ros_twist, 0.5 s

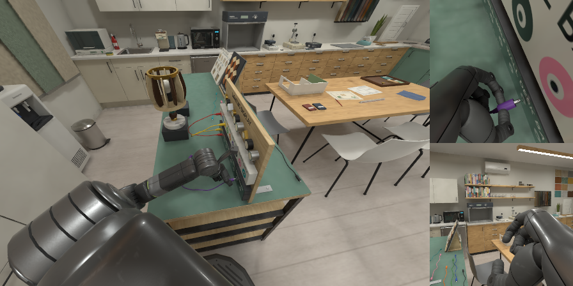R 384 -333 453, 38 79 -49, 78 1 62, 15, tips 17 25 107, 17 68 108, 6 43 75, -10 40 66, -22 39 60. L 370 185 47, 5 -58 -81, -63 -65 42, 1, tips 20 -35 106, 22 -56 108, 6 -45 61, -10 -44 56, -22 -43 51. Base. Head 35 44. Camera 59 46 609, 59 41 -69, 57 -82 0

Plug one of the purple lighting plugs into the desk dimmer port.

right_twist: {linear: {x: 0.000, y: 0.001, z: 0.000}, angular: {x: 0.00, y: 0.00, z: 0.00}}
right_gripper: {position: 0.015}
right_thumb: {thumb_x: 0.000, thumb_y: 0.000, thumb_z: 0.000}
right_index: {index_x: 0.000, index_y: 0.000, index_z: 0.000}
right_middle: {middle_x: 0.000, middle_y: 0.000, middle_z: 0.000}
right_ring: {ring_x: 0.000, ring_y: 0.000, ring_z: 0.000}
right_little: {little_x: 0.000, little_y: 0.000, little_z: 0.000}
left_twist: {linear: {x: 0.010, y: -0.006, z: 0.016}, angular: {x: 0.00, y: 0.00, z: 0.00}}
left_gripper: {position: 0.000}
left_thumb: {thumb_x: 0.003, thumb_y: -0.002, thumb_z: -0.003}
left_index: {index_x: 0.001, index_y: 0.006, index_z: -0.005}
left_middle: {middle_x: 0.000, middle_y: 0.002, middle_z: 0.004}
left_ring: {ring_x: 0.000, ring_y: 0.000, ring_z: 0.000}
left_little: {little_x: 0.001, little_y: 0.002, little_z: 0.000}
cmd_vel: {linear: {x: 0.000, y: 0.000}, angular: {z: 0.000}}
head: {pan: 0.00, tilt: 0.00}
